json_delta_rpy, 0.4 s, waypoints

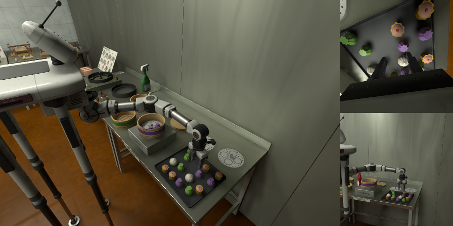R 642 -513 95, 0 1 -100, -5 -100 -1, 53. Base. Camera 155 -977 872, 46 69 -56, 83 -56 -1

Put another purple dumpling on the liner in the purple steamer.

{"arm": {"position": {"x": 3.8, "y": -26.6, "z": -34.0}, "rotation": {"roll": -0.5, "pitch": -0.2, "yaw": 0.4}}, "base": {"forward": -0.3, "left": -0.4, "turn_left": 0.0}}
